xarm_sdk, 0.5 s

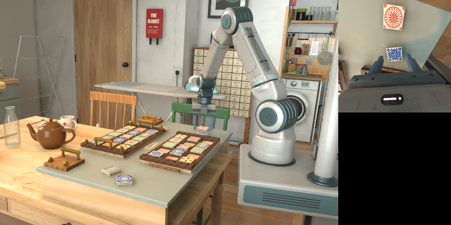R 348 -325 150, 0 1 -100, -99 -14 0, 64. Base. Camera 200 1093 556, 21 -95 -23, -97 -23 4
arm.set_servo_cartesian([347.8, -324.5, 149.6, 180.0, 0.3, -82.1])
arm.set_gripper_position(497)
base.move(0.0, 0.0, 0.0)

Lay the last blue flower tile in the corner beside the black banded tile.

arm.set_servo_cartesian([347.5, -326.8, 144.8, 179.8, -0.1, -81.6])
